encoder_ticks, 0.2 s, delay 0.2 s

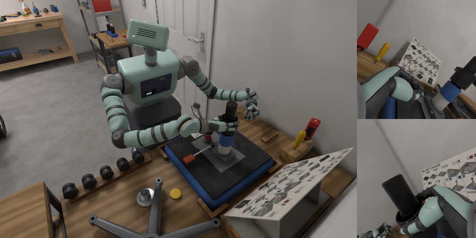R joints 81 29 -44 86 91 -37 73, 592 144 310, -32 91 -26, 94 33 2, 66, tips 13 0 105, 18 80 107, 4 77 105. L joints 14 36 30 98 130 -75 43, 515 360 187, 16 -98 -9, -99 -17 0, 0, tips 12 -34 104, 18 -42 105, 4 -41 105. Torso joints 120. Base. Camera 1040 -335 839, -68 36 -64, 49 87 -3
2964,2374,1547,3024,3089,1628,2874,66,13,0,105,18,80,107,4,77,105,2209,2455,2393,3165,3523,1200,2534,0,12,-34,104,18,-42,105,4,-41,105,120,0,0,2048

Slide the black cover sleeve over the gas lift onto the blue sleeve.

2955,2368,1551,3013,3111,1631,2860,51,13,8,106,17,79,107,4,70,105,2209,2455,2393,3165,3523,1200,2534,0,13,-37,103,17,-40,104,3,-40,105,120,0,0,2048
